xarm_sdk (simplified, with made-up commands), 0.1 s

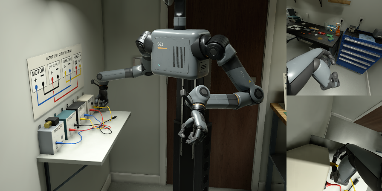R 63 -667 966, 78 15 -60, -61 -3 -79, 2, tips 16 32 107, 25 57 109, 6 45 63, -14 44 56. L 474 302 1118, 56 -33 -76, -36 -92 13, 12, tips 17 -27 107, 26 -66 109, 6 -43 75, -13 -40 67. Base. Camera 1417 866 1611, -75 -61 -27, -63 78 -1
right.set_servo_cartesian([63.2, -666.6, 965.6, -127.3, 3.8, -82.0])
right.set_gripper_position(21)
right.move_thumb(16.5, 32.1, 107.1)
right.move_index(24.8, 57.1, 109.4)
right.move_middle(5.6, 44.7, 63.0)
right.move_ring(-13.6, 43.5, 55.9)
left.set_servo_cartesian([473.8, 301.7, 1117.8, 170.0, -39.7, -14.9])
left.set_gripper_position(102)
left.move_thumb(17.5, -26.6, 107.3)
left.move_index(25.7, -65.8, 109.3)
left.move_middle(5.6, -43.5, 75.1)
left.move_ring(-13.1, -40.1, 66.8)
base.move(0.0, 0.0, 0.0)

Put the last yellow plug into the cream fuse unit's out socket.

right.set_servo_cartesian([59.4, -656.2, 963.0, -128.3, 6.6, -84.5])
right.set_gripper_position(81)
right.move_thumb(16.5, 26.5, 107.6)
right.move_index(25.3, 63.6, 109.4)
right.move_middle(5.6, 44.3, 65.4)
right.move_ring(-13.6, 42.5, 57.9)
left.set_servo_cartesian([473.9, 302.0, 1117.7, 169.9, -39.7, -14.9])
left.set_gripper_position(103)
left.move_thumb(17.4, -26.5, 107.2)
left.move_index(26.1, -66.4, 108.7)
left.move_middle(5.6, -43.5, 74.6)
left.move_ring(-13.3, -40.3, 66.1)
base.move(-0.1, 0.0, 0.0)
